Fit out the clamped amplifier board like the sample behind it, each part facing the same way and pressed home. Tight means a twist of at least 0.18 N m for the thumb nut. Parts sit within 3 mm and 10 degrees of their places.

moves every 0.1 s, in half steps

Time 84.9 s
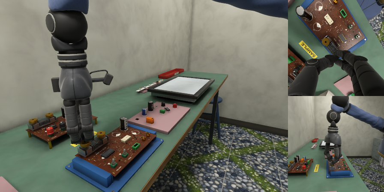C518 R462553343500600500519500402000t500497674i515505676m485506677e547446407

R506514499500604500500t500507496m500493497
R506514499500600500500t500508496i500492497m500492497e494538513
R508514498500594500500t500509496i500492497m500492497e494524506
R508514498500592500500t500510496i500491497m500491497e496518505
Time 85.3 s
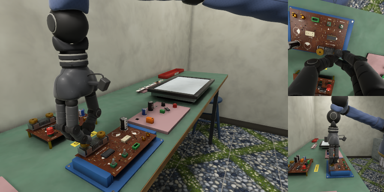C518 R462553343500600499451499413000t500497674i515505676m485506677e546451409

R508514498500590500500t500511495m500491496e499498498
R507514496500588500500t500508497i500493498m500493498e502496499
R509514495500590500500t500504499i500496499m500496499e497514502
R508514493500590500500t500501500i500499500m500499500e493526504
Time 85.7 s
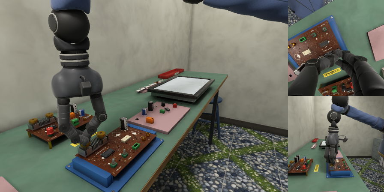C518 R463553343499600499409499460000t500497675i515505677m485507677e546450410

R506514494500590500500e496506498
R505514492500592500500e495506496
R504514491500598500500e492526502
R502514492500596500500e490540506
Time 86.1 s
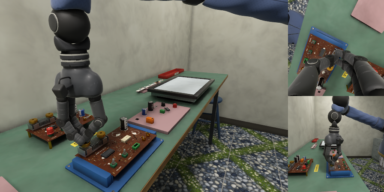C518 R463553343499600500403499526000t500497674i515506677m485507677e546451410

R502514492500562500500e493530504
R503514493499524498500
hold
hold
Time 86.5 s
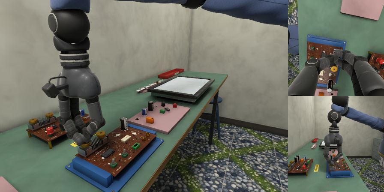C518 R463553343500600500410500543000t500497674i515506677m485507677e546454410

R503498493500500500500e502478492
R503484493500494500500e508454486
R502482496500460500500t500501500e511450487
R503486501501422497500t500500499
